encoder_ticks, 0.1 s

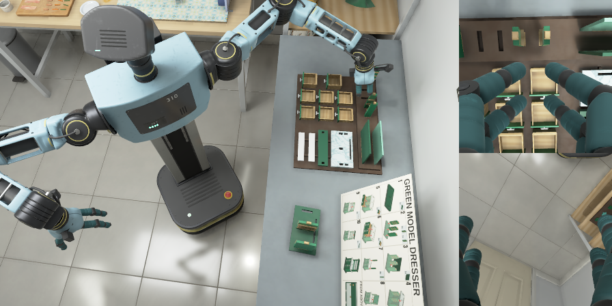R joints 45 102 -26 131 -70 99 125, 314 -354 338, 0 0 -100, 0 100 0, 112, tips 19 -66 131, 19 66 131, -19 66 131, -19 -66 131. L joints 85 119 -98 90 -95 63 -63, 244 709 178, 16 22 -96, 81 -58 0, 17, tips 19 16 131, 19 -17 131, -19 -17 131, -19 16 131. Torso joints 762. Base. Camera 711 -11 1261, -40 13 -91, 45 89 -7
2560,3214,1757,3540,1253,3173,3474,112,19,-66,131,19,66,131,-19,66,131,-19,-66,131,3018,3398,929,3067,971,2769,1333,17,19,16,131,19,-17,131,-19,-17,131,-19,16,131,762,0,0,2048

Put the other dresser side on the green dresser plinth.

2560,3211,1761,3539,1254,3178,3476,112,19,-66,131,19,66,131,-19,66,131,-19,-66,131,3048,3391,910,2919,1019,2764,1190,16,19,16,131,19,-16,131,-19,-16,131,-19,16,131,761,0,0,2048
